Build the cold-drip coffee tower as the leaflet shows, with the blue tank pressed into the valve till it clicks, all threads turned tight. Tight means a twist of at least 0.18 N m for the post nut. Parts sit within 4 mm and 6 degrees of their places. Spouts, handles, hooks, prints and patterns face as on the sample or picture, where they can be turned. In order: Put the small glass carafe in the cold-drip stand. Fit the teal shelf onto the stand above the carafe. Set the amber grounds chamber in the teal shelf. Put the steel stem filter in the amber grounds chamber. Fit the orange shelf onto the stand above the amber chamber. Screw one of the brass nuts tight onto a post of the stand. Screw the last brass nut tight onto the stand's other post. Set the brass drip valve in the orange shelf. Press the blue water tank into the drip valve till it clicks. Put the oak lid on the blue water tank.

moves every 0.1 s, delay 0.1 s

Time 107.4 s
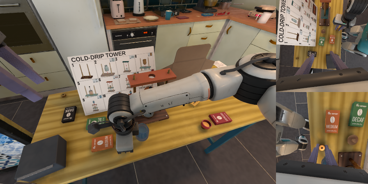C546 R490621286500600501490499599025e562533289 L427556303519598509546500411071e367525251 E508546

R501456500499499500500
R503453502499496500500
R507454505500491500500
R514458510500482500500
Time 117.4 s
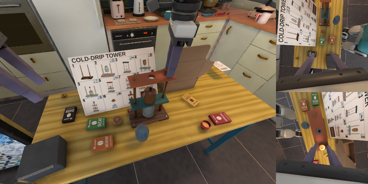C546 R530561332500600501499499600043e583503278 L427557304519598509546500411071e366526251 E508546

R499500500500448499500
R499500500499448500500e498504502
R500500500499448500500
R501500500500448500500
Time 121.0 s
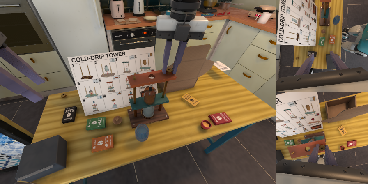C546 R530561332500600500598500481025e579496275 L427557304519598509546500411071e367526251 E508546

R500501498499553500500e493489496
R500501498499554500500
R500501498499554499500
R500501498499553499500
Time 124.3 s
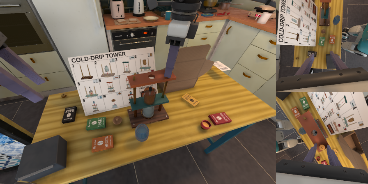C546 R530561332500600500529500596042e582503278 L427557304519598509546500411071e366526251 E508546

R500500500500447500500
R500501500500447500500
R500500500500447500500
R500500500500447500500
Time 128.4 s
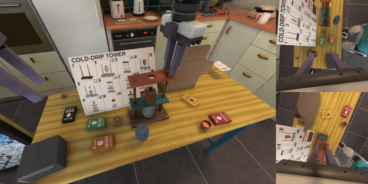C546 R530562332499600501535501406025e578491273 L427557303519598509546500411071e367526251 E508546

R500500499499549500500
R500500499499531500500
R500500499499511500500
hold
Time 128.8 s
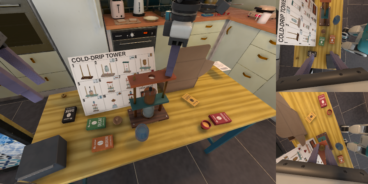C546 R530562332499600501469501405025e575487271 L427557304519598509546500411071e367526251 E508546

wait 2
R500500499499499500518
hold
R500500499499499500500
R500500499499495500500
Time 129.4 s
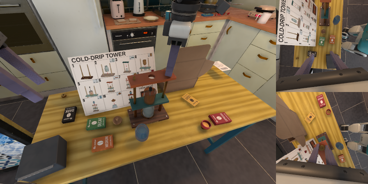C546 R530562332500600500469500405025e575487271 L427557304519598509546500411071e367526251 E508546

R500500499499477500500
R500500500500458500500
R500500501500449500500
R500500500500448500500
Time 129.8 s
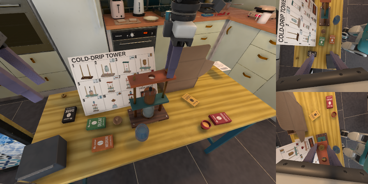C546 R530562332500600500502500400043e576489272 L427557304519598509546500411071e367526251 E508546

R500500500501448500500
R500500500501448500500e505505502
R500500500500448500500
R500499500500448500500
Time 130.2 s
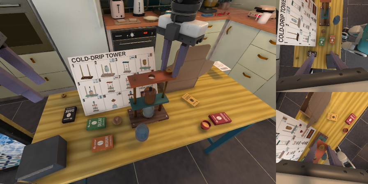C546 R530562332500600500572500431043e579493274 L427557304519598509546500411071e366526251 E508546

R500500500501448500500
R500500500501448500500
R500500500500448499500
R500500501500448499500
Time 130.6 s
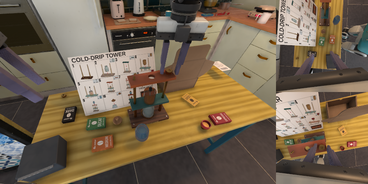C546 R530561332500600501600500503043e581497276 L427557304519598509546500411071e366526251 E508546

R500500501500448500500
R500500500500448500500e504505501
R500500500501448500500
R500500500501448500500
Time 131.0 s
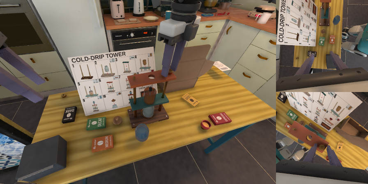C546 R530562332500600501568499573043e582500277 L427557304519598509546500411071e366526251 E508546

R500500500500448500500
R500500500500448499500
R500500500500448499500
R500500500500448500500
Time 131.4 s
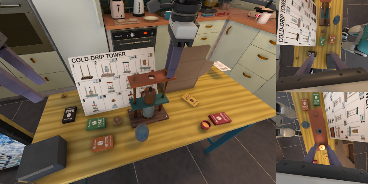C546 R530562332499600502496498600043e583504278 L427558303519598509546500411071e366526251 E508546

R500500500500448500500e501504501
R500500500500448500500
R499500500500448500500
R499500500500448499500
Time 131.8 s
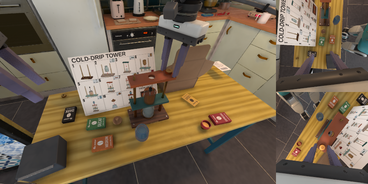C546 R530561332499600501426498567043e584506279 L427557304519598509546500411071e366526251 E508546

R500500500501447499500
R500500499500451500500
R500500500500470500500
R500500500
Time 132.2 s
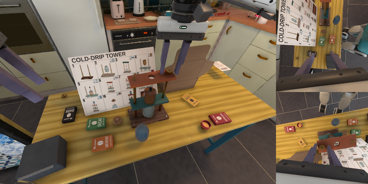C546 R530561332499600500400499497043e584509281 L427557304519598509546500411071e367526251 E508546

hold
R500500500500500500500
R500500500
hold
R500500500500500500478
R500500500500501500500
hold
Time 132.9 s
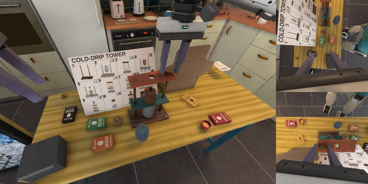C546 R530561332499600500401499487043e584510281 L427557304519598509546500411071e367526251 E508546

R500500500500501500500
R500500500500505500500
R500500500500523500500
R500500500499542500500e499494498
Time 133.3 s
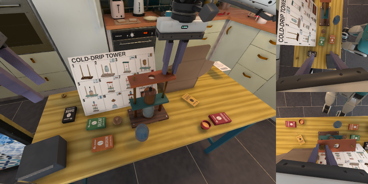C546 R530561332499600500400499491026e584510281 L427557304519598509546500411071e367526251 E508546

R500500500499550500495
R500500500499552500500
R500500500499552500500
R501500500499552500500e499492497
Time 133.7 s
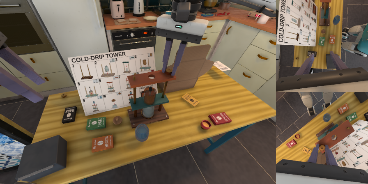C546 R530561332499600500418499557026e583507280 L427557304519598509546500411071e367526251 E508546

R501500500499552500500
R501500499499552500500
R501500499499553500500
R501500499499553500500
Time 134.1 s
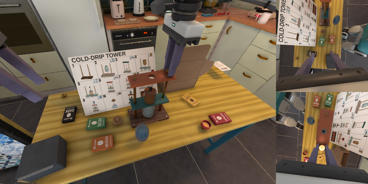C546 R530561332498600500483499599026e583504279 L427557303519598509546500411071e367526251 E508546

R501500499498552500500
R501500499498552500500e497491497
R501501499499552500500
R500501499499552500500
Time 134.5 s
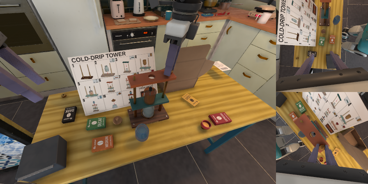C546 R530561332498600500558501581025e583501277 L427557304519598509546500411071e367526251 E508546

R500501499498552500500
R500501499498552500500
R500501499499552500500e496490495
R500501499499552500500
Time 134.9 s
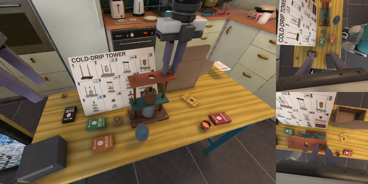C546 R530561332498600500599501516025e581498276 L427557304519598509546500411071e367526251 E508546

R500501499499552500500
R500501499499552500500
R500501499499552500500
R500501499499552501500
